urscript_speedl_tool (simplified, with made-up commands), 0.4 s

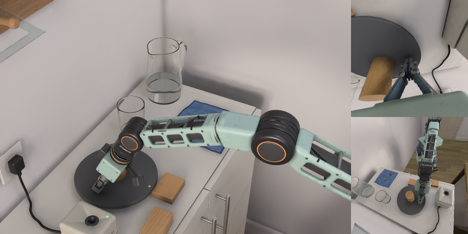R -214 1074 1002, -42 88 21, -44 0 -90, 0. Camera 1131, 0 63 77, 100 0 0

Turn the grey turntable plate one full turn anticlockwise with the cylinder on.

speedl(in_tool([0.033, -0.001, 0.005, 0.00, 0.00, 0.00]), a=5)
rq_move(254)
